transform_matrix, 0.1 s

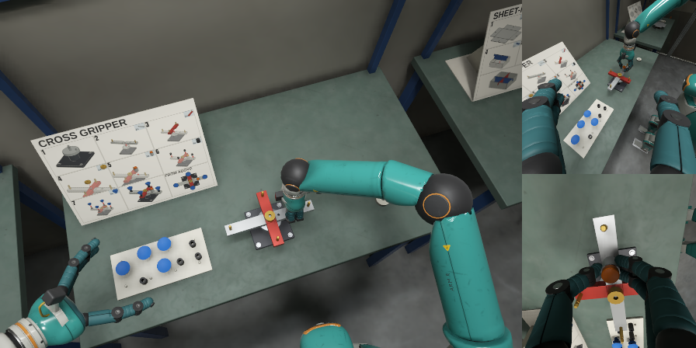R 508 -61 104, 2 -3 -100, -99 10 -2, 16, tips 0 -17 145, 12 16 147, -12 17 146. L 388 338 403, 45 -75 -48, -86 -51 -2, 126, tips 0 75 145, 12 -74 147, -12 -74 147. Base. Camera 198 133 1108, 39 -13 -91, -30 -95 1
right matrix: -0.101 -0.995 0.020 0.508 -0.995 0.100 -0.027 -0.061 0.025 -0.022 -0.999 0.104; gripper: 0.016; thumb: 0.000 -0.017 0.145; index: 0.012 0.016 0.147; middle: -0.012 0.017 0.146
left matrix: 0.233 -0.860 0.454 0.388 -0.422 -0.510 -0.749 0.338 0.876 -0.017 -0.482 0.403; gripper: 0.126; thumb: 0.000 0.075 0.145; index: 0.012 -0.074 0.147; middle: -0.012 -0.074 0.147
base: 0.000 0.000 0.000

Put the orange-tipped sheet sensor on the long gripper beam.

right matrix: -0.541 -0.841 0.008 0.507 -0.841 0.541 -0.025 -0.060 0.016 -0.020 -1.000 0.104; gripper: 0.001; thumb: 0.000 -0.001 0.139; index: 0.012 0.004 0.142; middle: -0.012 0.007 0.143
left matrix: 0.233 -0.860 0.455 0.388 -0.422 -0.510 -0.749 0.338 0.876 -0.017 -0.482 0.403
